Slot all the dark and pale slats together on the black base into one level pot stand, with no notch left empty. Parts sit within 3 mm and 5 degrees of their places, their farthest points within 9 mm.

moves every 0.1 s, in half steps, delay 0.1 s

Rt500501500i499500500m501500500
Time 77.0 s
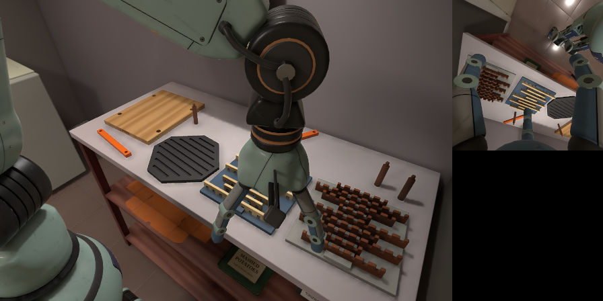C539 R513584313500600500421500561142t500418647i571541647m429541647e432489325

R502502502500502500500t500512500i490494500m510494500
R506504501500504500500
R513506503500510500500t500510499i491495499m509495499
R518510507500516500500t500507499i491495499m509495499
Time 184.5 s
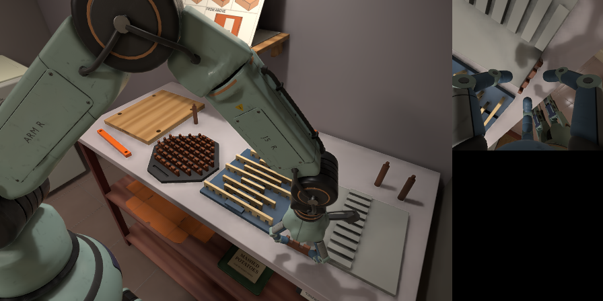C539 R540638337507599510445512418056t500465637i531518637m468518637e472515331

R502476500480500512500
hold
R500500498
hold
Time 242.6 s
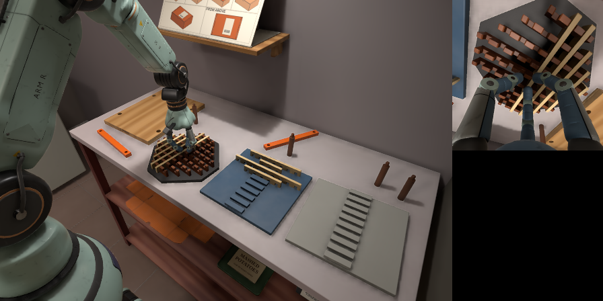C539 R463635425504600495431506572020t500483647i515509648m484510648e434509374

R565492470502544502500
R581496465502552502500
R588500461502558500500
R586500462502558500500
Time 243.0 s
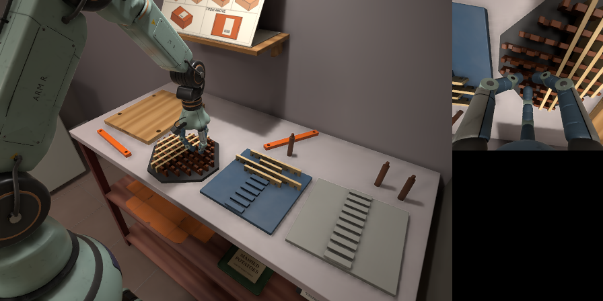C539 R475634419502600496455505589019t500483647i515508647m485509647e440509371

R586502460502558500500
R588500460504558499500
R588500460504558499500
R588500461502558500500
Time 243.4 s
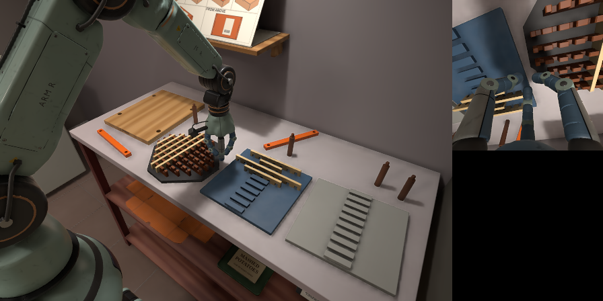C539 R494634411500600498498502600019t500483647i515508647m485509647e449512367

R588500461502558500500
R584502462502556500500
R575508466502550500500
R561516471502540498500
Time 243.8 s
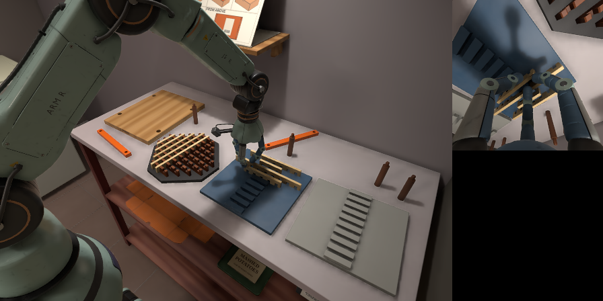C539 R516634401499600500545501589019t500483647i515508647m485509647e461518362

R543516481502528498500
R526510488502518500500
R513504493500508500500
R504500499
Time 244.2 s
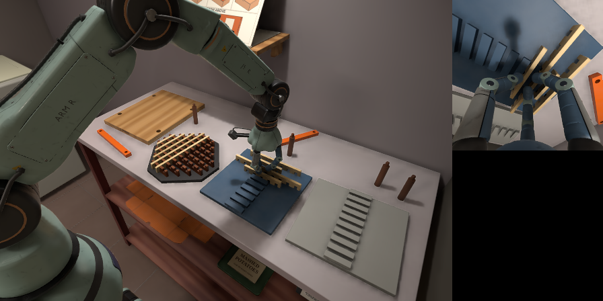C539 R524637397499600501561500579019t500483647i515508647m485509647e465521361

hold
hold
R498508500
R500518502
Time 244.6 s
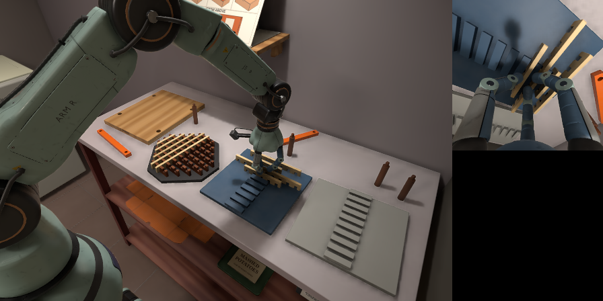C539 R524637397499600501561500579019t500483647i515508647m485509647e465521361

R500524502
R500524502t500506500i496498500m505497500
R500514500
R500506500t500506500i496498500m505497500
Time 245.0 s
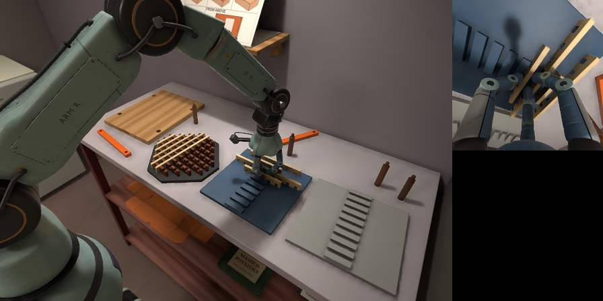C539 R524642398499600501561500579014t500485647i514508647m487508647e467524362

Rt500500499i495497500m501499499
hold
Ri495496499
Ri494496499
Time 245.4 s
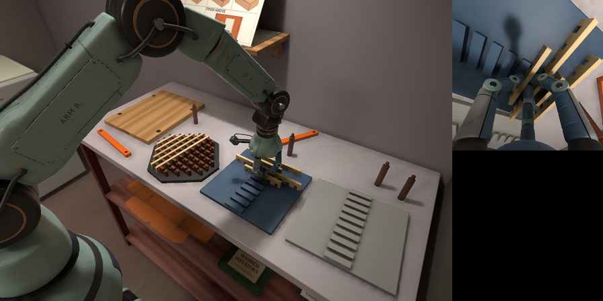C539 R524642398499600501561500579010t500485647i510506648m489507647e467524362

Ri496497499
Rt500505498i495496497m505497498
Rt500509496i492494494m509494495
Rt500512494i489492491m512493493
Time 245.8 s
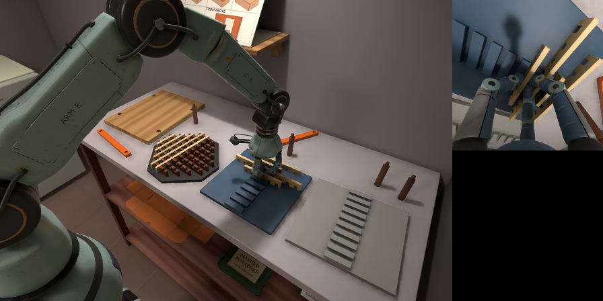C539 R524642398499600501561500579007t500485647i506505647m491506646e467524362

Ri491492493m509494495
R500498500
R498488500i491491494m507494496
R496474501500496500500t500511495
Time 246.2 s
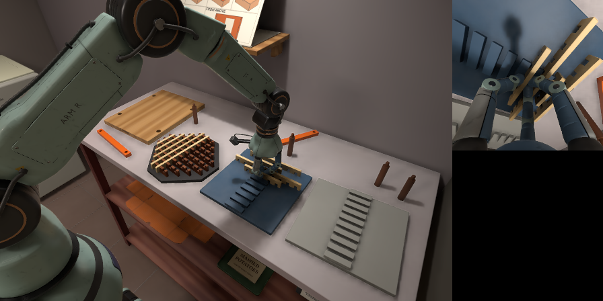C539 R524642398499600501561500579004t500486646i505505646m493505645e466523362

R485462505500488500500
R471458510500476500500
R452472516500462500500
R439490519500452500500i492490493m507494495
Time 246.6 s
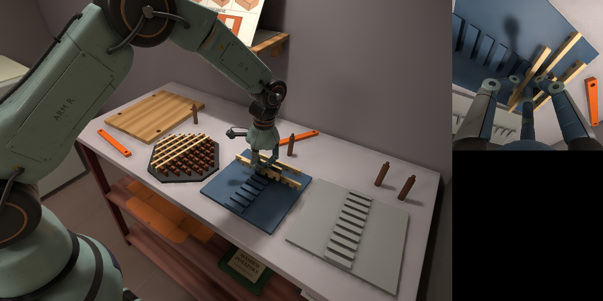C539 R520634399500600501550499587004t500486646i505505646m493505645e461517361

R431498522500444500500
R427498523500440500500
R424498526500438502500
R424500526498438502500
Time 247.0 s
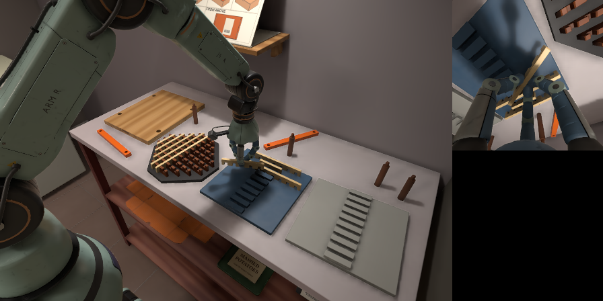C539 R504633404500600501510499600004t500486647i505504646m493505645e453512363

R425500524500440500500
R425500524500440500500i493490494m506494496
R425498524500440502500
R427500523500442502500t500511495i490493493m509494495
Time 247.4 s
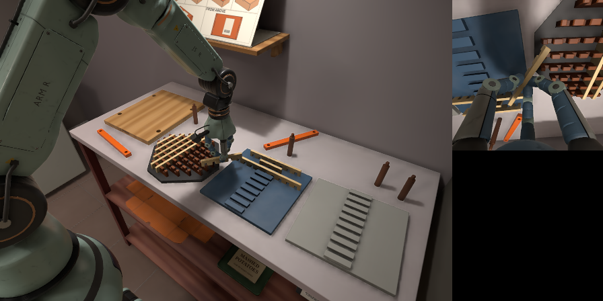C539 R488633410500600500464500593004t500485647i505504646m493505645e445508365

R435504522500446500500
R446508517500454500500
R462506514500468502500
R477502509500482502500
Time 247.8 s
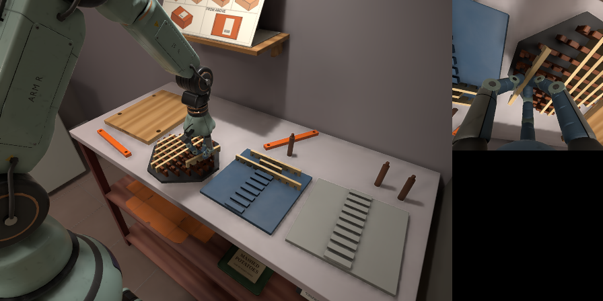C539 R474634414500600500432500573004t500486647i505505646m493505645e439506367

R489502504500492500500
R496500501
hold
hold
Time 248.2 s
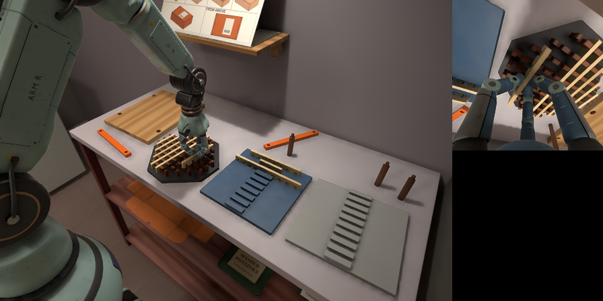C539 R472634415499600500428500569004t500486647i505505646m493505645e439506367

R500504500497498496500
R500510498496498493500
R498514498
R500516500
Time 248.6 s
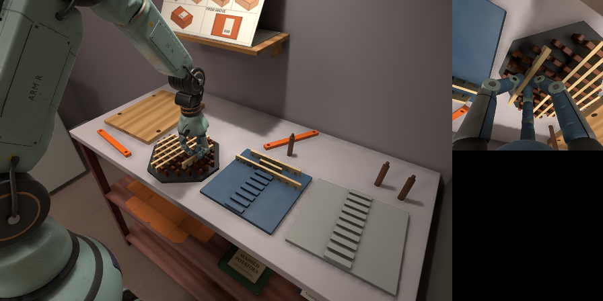C539 R472636414503600498427503569004t500486647i505505646m493505645e438507368

R500516500
R500514500
R500510500500498498500
Ri491491493m509494494
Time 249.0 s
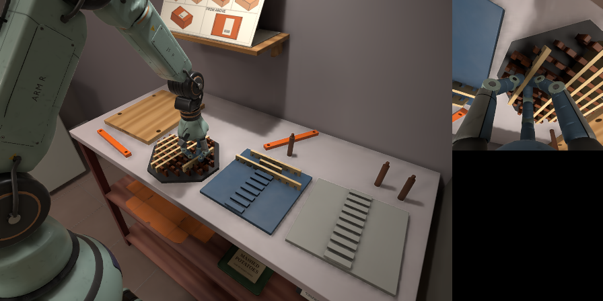C539 R472639414503600498427503569004t500486647i505505646m493505645e439508370

R500502500500500500500
hold
hold
Rt500505498i495495497m504497498
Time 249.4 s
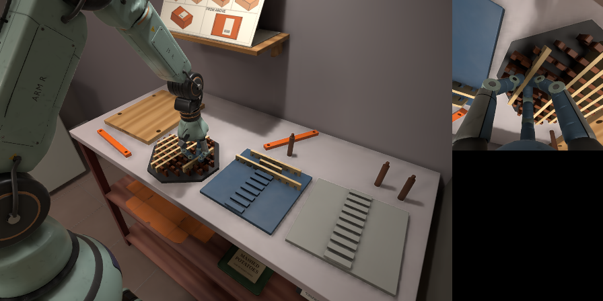C539 R472639414503600498427504568004t500486647i505505646m493505645e439508370

R500500500t500499500i499500500m500499500
Rt500498500i502501500m498501500
R500500500t500496500i504502500m497502500
R500492500m497502500
R500484500
R500482500t500501499i506503500m497501500
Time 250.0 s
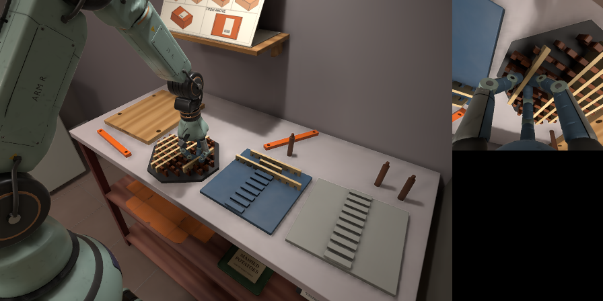C539 R472638414503600498427504568012t500481647i508507646m489507645e439507369

R502484498i506502500
R511490492496502499500t500502500m497501501
R518496486493504497500
R514504491
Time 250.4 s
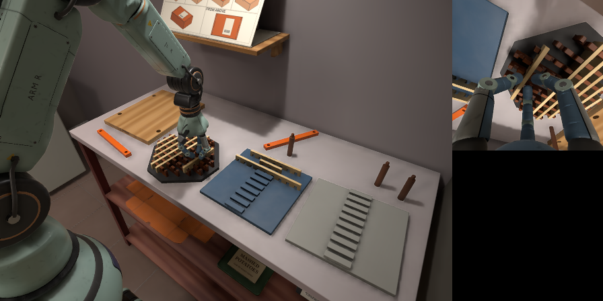C539 R474635413504600496428505569017t500483646i514509646m487508646e439506368

R505508497
R500514500
R500520500
R500524498m498501501
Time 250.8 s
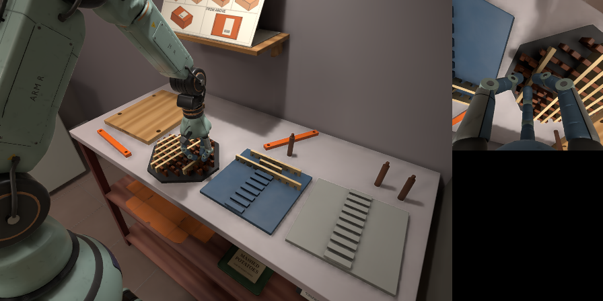C539 R475636412504600495428506570017t500483647i514509646m487508646e439507369

R500522498
R500512500
Ri501500502
Rm497502502
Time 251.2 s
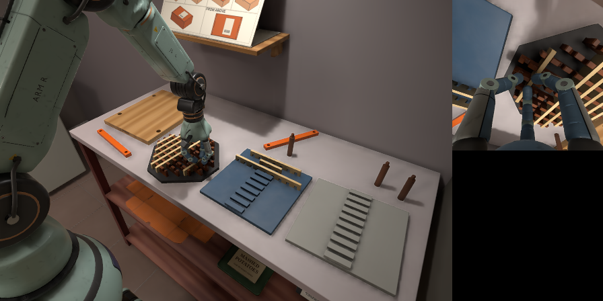C539 R475639412504600496428506569016t500483647i514508645m487507645e440509370

Ri502501502
R500508500m497503502
R500502500m497503503
R502496500i503502503m497504503
R506486501500502500500i504501503
R512478500500508500500i502501501m497503502
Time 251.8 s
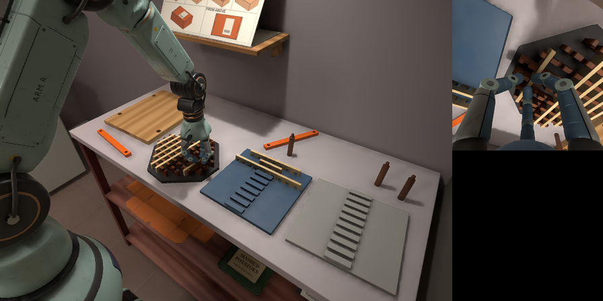C539 R475638412504600495428506570019t500483647i515509648m485509647e440508369

R524476495500520500500i499499499m500499499
R537482492500532500500
R555492491502544500500m502498499
R567498488502552500500m501499499
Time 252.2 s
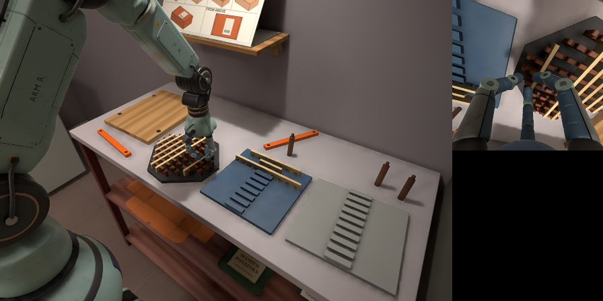C539 R481634411503600495443506582019t500483647i515509647m484509647e443508367

R573500487502556500500
R575500487504558499500
R575500487504560499500
R573500487504560499500
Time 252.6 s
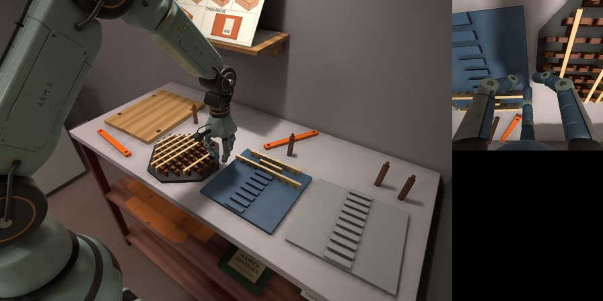C539 R497634408501600497481504598018t500483647i515509647m485509646e451512366

R575500487504558499500
R574500485502558500500
R572500485502558500500
R571502487504556499500
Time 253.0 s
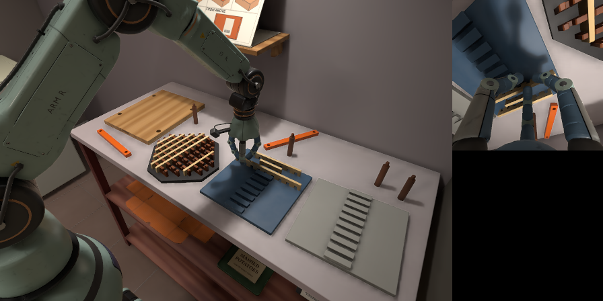C539 R513634405499600498526502597018t500483647i515509647m485509646e459518364

R563510489504550499500
R553516491502542500500
R538514494502530500500
R522508496502518500500
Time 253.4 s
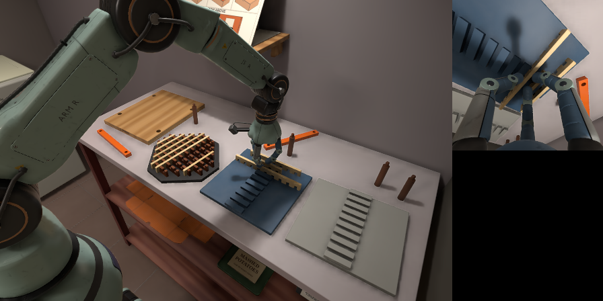C539 R526636403499600500558500582018t500483647i515509647m485509646e466524364

R510504498
R502502500
R500500500500500498500
hold
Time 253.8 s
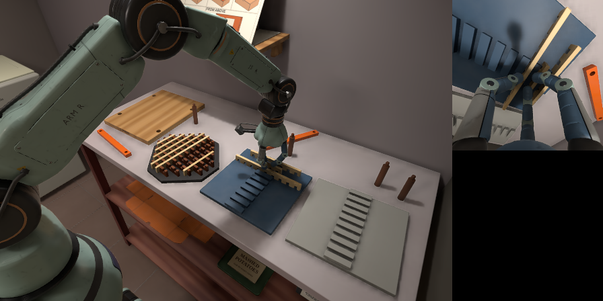C539 R528637403499600501562500578018t500483647i515509647m485509646e467525364

hold
R500508500
R500518500
R500524500
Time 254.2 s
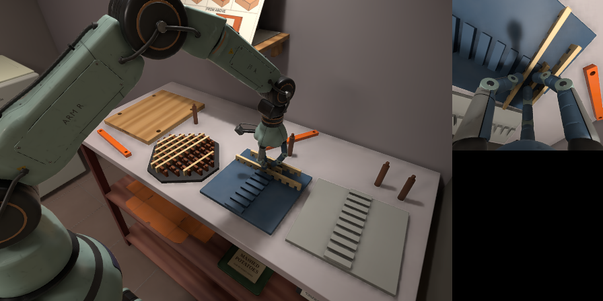C539 R528638403500600501562499578018t500483647i515509647m485509646e467526364

R498522500t500505500i494497499m504498500
R498516500
R500508500t500505500m504498500
Rt500500499i495497500m500499500
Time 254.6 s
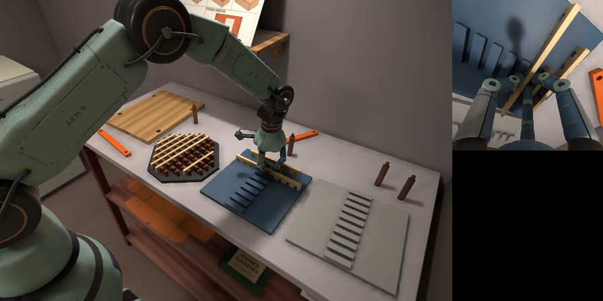C539 R528642403500600501562499578012t500486647i511507647m488508647e468528365

Ri496496500m499500500
Rt500500499i495496499
Rt500502499i498498498m501499499
Rt500507497i495496496m506496497
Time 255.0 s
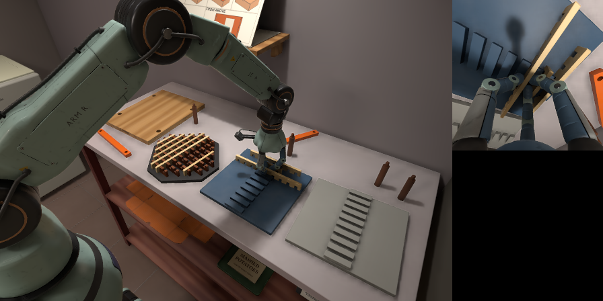C539 R528642403500600501562499578010t500484647i508506647m488507647e468528365

Rt500510496i491493494m511494495
R500498500t500512495i490492493m511493494
R498486500500498500500t500510495i490492493
R494474501500496500500t500510495i490492493
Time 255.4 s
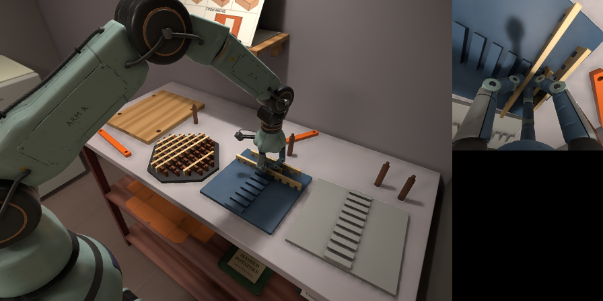C539 R528642403500600501562499578005t500486646i506506646m493506645e468528365

R481462506500488500500
R464458512500476500500
R441472520498462500500
R424490526498450500500
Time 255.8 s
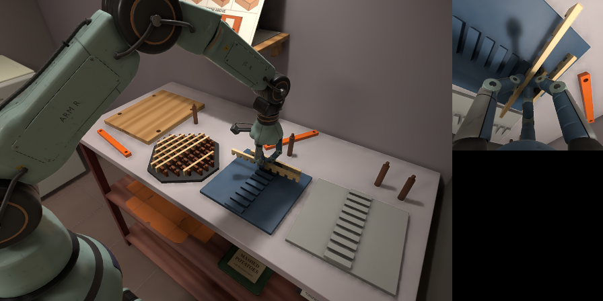C539 R524634404500600501554499584004t500486646i505506645m493506645e464522364

R412498528500444502500
R410498529500442502500
R408498529500440500500
R406500530500438500500
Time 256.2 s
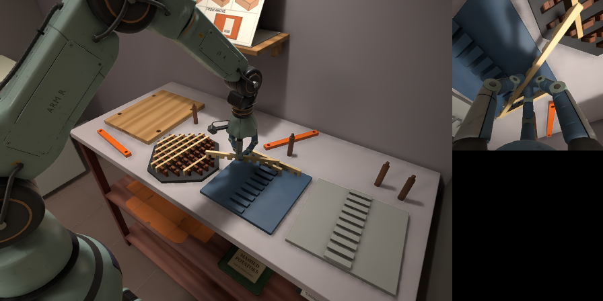C539 R503633411500600500511500599004t500486646i505506645m493506645e452513366

R406500531500438502500
R404500532500438502500i491491493m507493495
R404500530500438500500
R410498529500440500500
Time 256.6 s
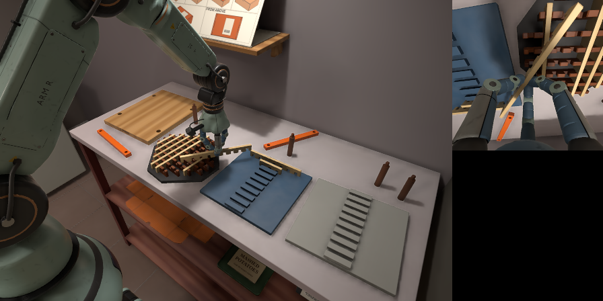C539 R485633417499600500470499595004t500486646i505506645m493506645e444510368

R418504527498446502500
R429508523500454502500
R452506516500468502500
R471502508500482500500
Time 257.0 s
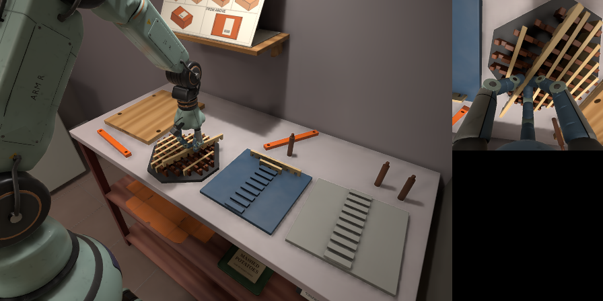C539 R465634423499600500432500573004t500486646i505505645m493505645e436507371

R487500505500492500500i492491494m506494496
hold
hold
hold
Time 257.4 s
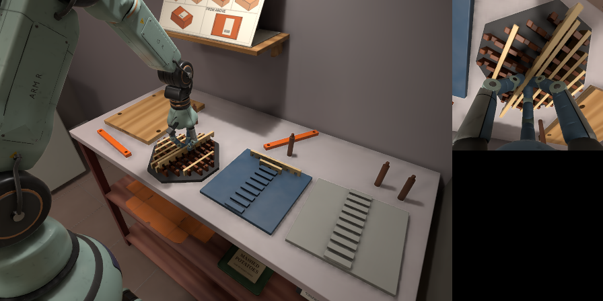C539 R463634424500600500428500569004t500486646i505505645m493505645e435507371

R500506498497498495500
R498512498492498489500
R498516498494498491500
R498516500
